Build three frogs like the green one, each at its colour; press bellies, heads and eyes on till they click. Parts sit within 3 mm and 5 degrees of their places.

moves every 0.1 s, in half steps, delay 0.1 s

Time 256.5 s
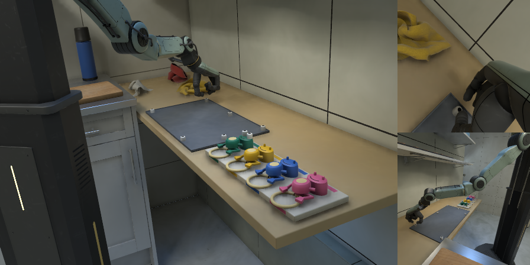C521 R501619660499600498578502563012t522534629i524578631m508553590r487549580e445539563

hold
hold
R503510500
R504520501500502500500
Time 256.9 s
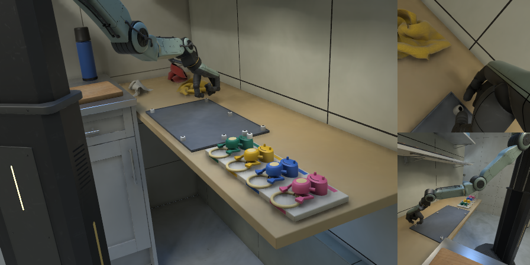C521 R501619660499600499578502563012t522534629i524578631m508553590r487549580e445539563

R502524501
R500520500t500502500i500498500
R498512499t500505500i500495500
R500504500
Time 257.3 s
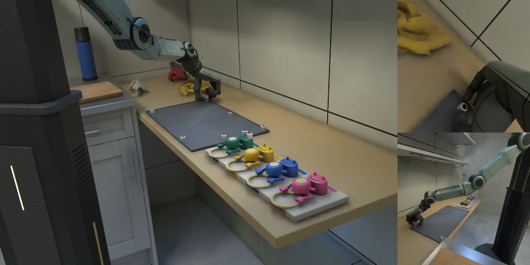C521 R502624660499600499578502562011t522535629i524578631m508553590r487549580e447536565

Ri501495500
Ri501495500
R500502500t500497500i500498500
Rt500500499i500498499m500500499r500500499
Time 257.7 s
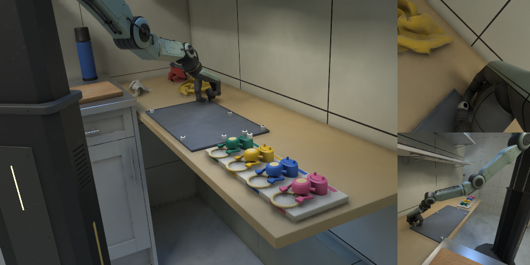C521 R502625660499600499578502562005t523539629i524572630m508553590r487549580e447536566

Rt501505497i501496498m500499496r500500496
Rt501508496i501494497
Rm500500496r500500496
R500496500t501508497i501493497m500500496r500500497
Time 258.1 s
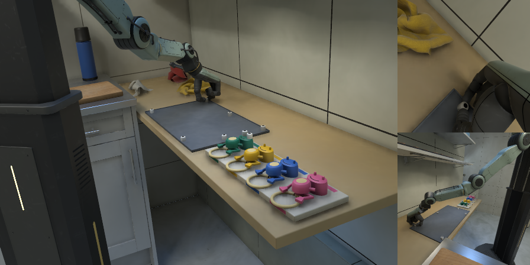C521 R502625660499600499578502562003t523539628i525570630m508552587r487549577e447536566

R500488497m500500496r500500497
R503474490i501492497m500500496r500500497
R506460477500502500500m500500496r500501497
R508452471
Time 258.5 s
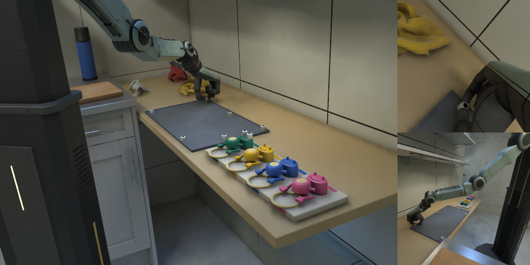C521 R502622659499600499578502562002t523539628i524570630m508552582r487549573e446539563

R510454458500504500500t501509497m500500496r500501497
R513458448500504500500
R514460443500504500500m500501498r500501497
R518464430500506500500
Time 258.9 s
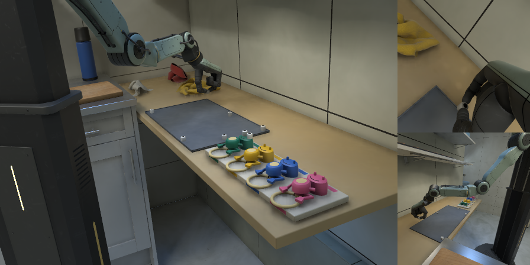C521 R504612650499600500580501560002t523540628i524570630m508552577r487550570e443548552

R524474411498508499500
R525486400498508499500
R526494395500508500500
R527500397500508500500
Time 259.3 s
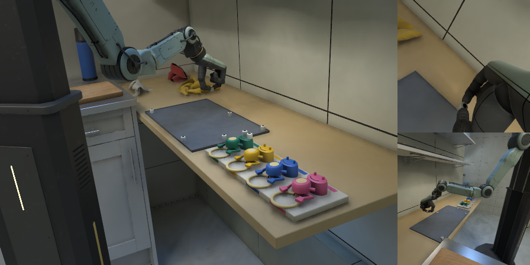C521 R509605631500600500583500556003t523540628i524570630m508553576r487551568e440556538

R527502397498508499500
R527502397498508499500
R524502397498508499500
R524500397500510497500
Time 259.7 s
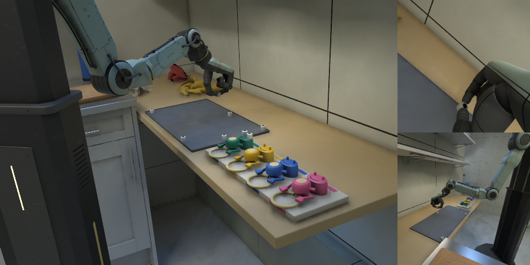C521 R515605608500600501586499551003t523540628i524570630m508553576r487551568e436562524

R526500398500510497500
R526502398498508499500
R526502398498508499500
R526500398498508499500
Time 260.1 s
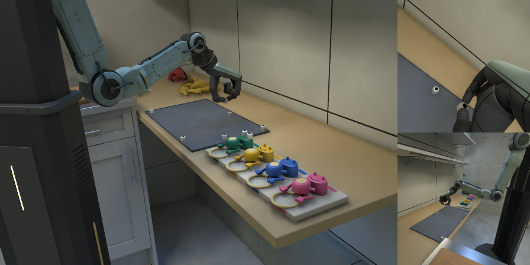C521 R520605588502600501589498546003t523540628i524570630m508553576r487551568e430565512

R526500398498508499500
R524500397498508499500
R524500397498510499500
R526500398500510497500
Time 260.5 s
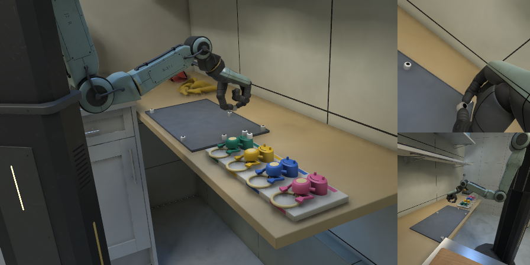C521 R525605565502600501591498540003t523540628i524570630m508553576r487551568e425566505

R525502400500508497500
R525502400498508499500
R526500398498508499500
R526500398498508499500
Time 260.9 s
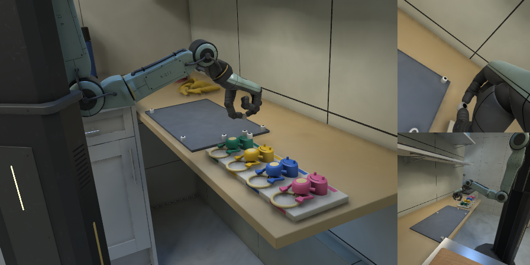C521 R532605539504600501594496533003t523540628i524570630m508553576r487551568e422567502

R524500397498510499500
R525500400498510499500
R524500404498508499500
R521506419498506499500
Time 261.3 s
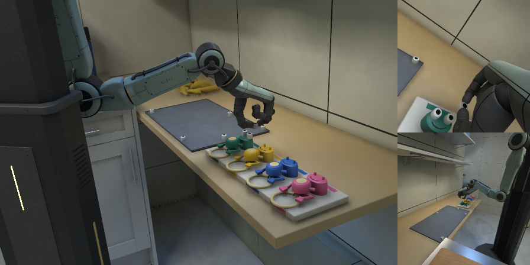C521 R538605516505600501596495527003t523540628i524570630m508553576r487551568e423566500

R515516442498504499500
R507524466498504499500
R503522485
R500516497
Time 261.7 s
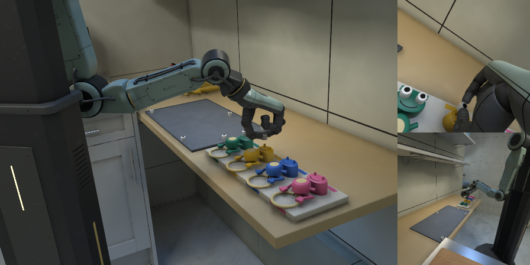C521 R541609503505600501597495524003t523540628i524570630m508553576r487551568e425566499

hold
hold
hold
R499502502500500497500
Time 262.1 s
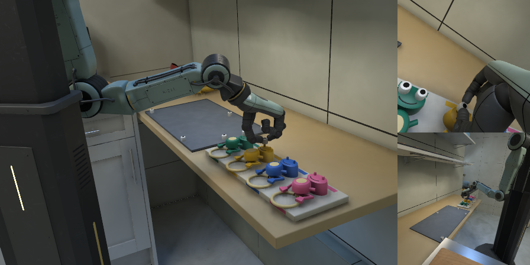C521 R541611502506600500597495523003t523540628i524570630m508553576r487551568e425566499

R497504500498500496500
R498504499498500496500
R500506500t501508497i502491495m500501499r499501499
R500512500
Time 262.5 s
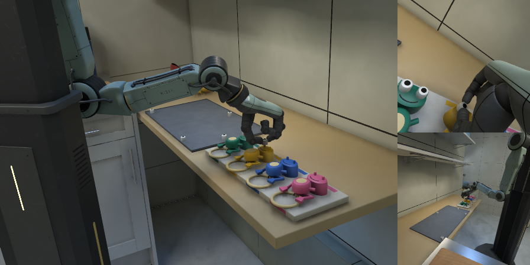C521 R541611502508600499597492523003t523540628i524570630m508553576r487551568e423566499

R500514500
R500508500
hold
hold
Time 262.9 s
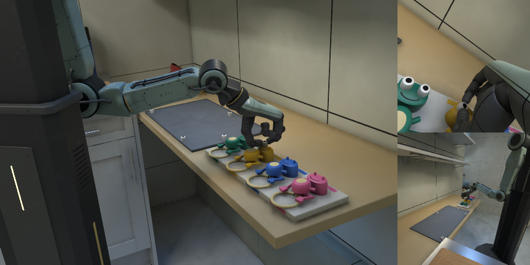C521 R541613502508600499597492523003t523540628i525570630m508554576r486552567e423566499

R500500500
R500496500
R500494500
R500494500
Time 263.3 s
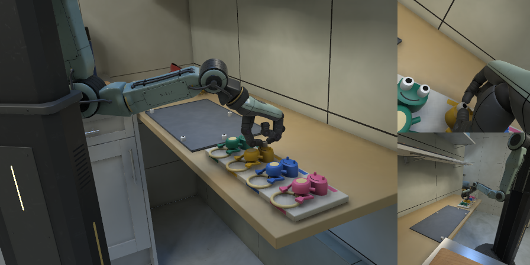C521 R541613502508600499597492523003t523540628i525570630m508554576r486552567e423567499

hold
hold
hold
R500492500
R501486498500498500500
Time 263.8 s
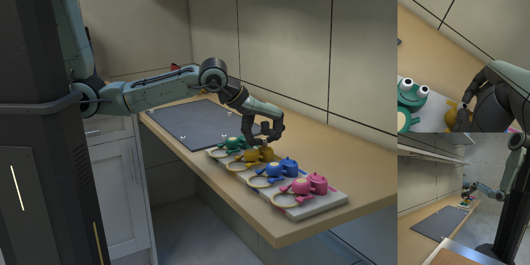C521 R541612502508600499597492523003t523540628i525570630m508554576r486552567e423566499

R504484491499490502500
R508486481499482502500
R513492475497476500500
R513498475497474500500
